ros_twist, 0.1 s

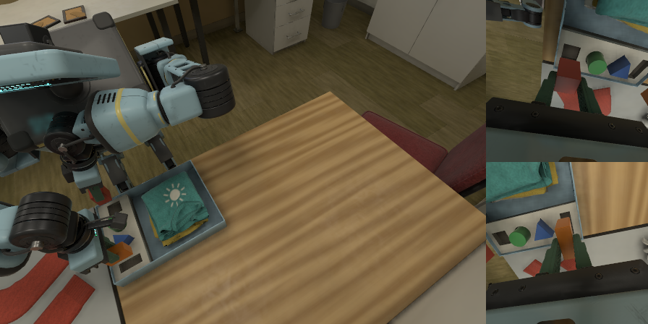R 519 -80 897, 0 1 -100, 100 0 0, 21. L 332 -75 894, 0 -25 -97, 100 0 0, 35. Base. Camera 812 140 1456, -51 24 -83, 51 86 -6

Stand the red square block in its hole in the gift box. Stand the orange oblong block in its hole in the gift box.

right_twist: {linear: {x: 0.002, y: 0.002, z: -0.030}, angular: {x: 0.00, y: 0.00, z: 0.00}}
right_gripper: {position: 0.011}
left_twist: {linear: {x: -0.001, y: -0.005, z: -0.026}, angular: {x: 0.00, y: 0.00, z: 0.00}}
left_gripper: {position: 0.025}
cmd_vel: {linear: {x: 0.000, y: 0.000}, angular: {z: 0.00}}
